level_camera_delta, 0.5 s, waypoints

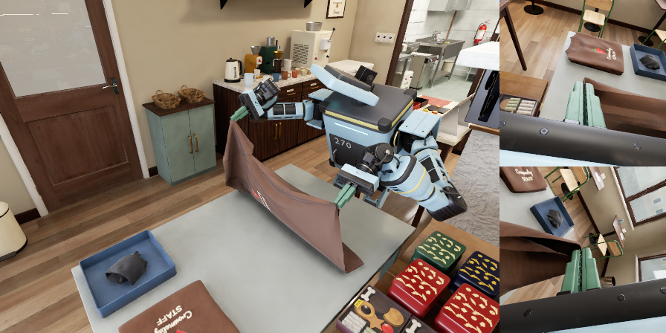R -59 397 1031, -69 38 -62, -45 -89 -5, 2. L 271 516 651, -67 47 -58, -65 0 76, 2. Base. Camera 1649, 0 51 86, 100 0 0

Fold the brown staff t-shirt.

R500501500500500500498 L500501499500500500499 B499500500
